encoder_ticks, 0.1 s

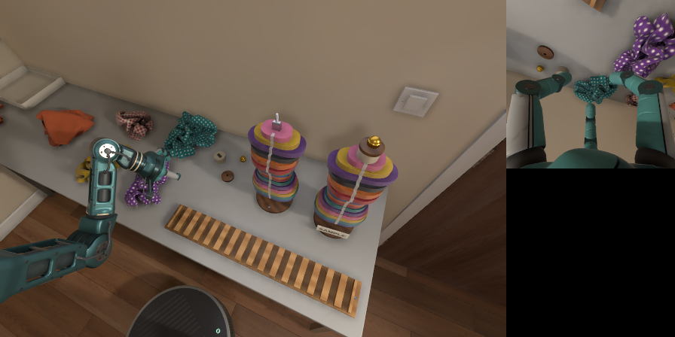R joints 50 22 107 -40 -110 -85, 338 -405 990, 32 -35 -88, 89 43 15, 68, tips 0 -42 153, 36 21 152, -37 21 153. Torso joints 732. Base. Camera -265 -374 1692, 48 -31 -82, -61 -79 -6
2614,2301,3268,1594,801,1085,68,0,-42,153,36,21,152,-37,21,153,732,0,0,2048

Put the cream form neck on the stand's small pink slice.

2616,2302,3264,1595,804,1085,68,0,-42,153,36,21,152,-37,21,153,732,41,-2,1990
